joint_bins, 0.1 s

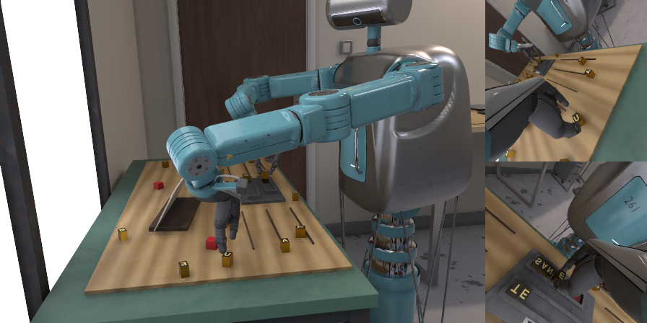R joints 93 23 -93 99 112 -91 -103, 382 -83 65, 15 0 -99, -99 3 -15, 9, tips 16 28 124, 16 60 126, 6 45 63. L joints 91 33 -87 16 118 -107 -129, 542 400 64, 0 0 -100, 41 91 0, 27, tips 15 -18 124, 15 -76 125, 6 -44 74. Torso joints 270. Base. Camera 587 1141 401, -10 -97 -24, -99 12 -4

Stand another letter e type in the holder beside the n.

127 128 128 128 127 129 128 0 128 128 128 128 128 128 128 128 128 128 128 128 127 128 128 128 72 128 128 128 128 128 128 128 128 128 128 128 128 128
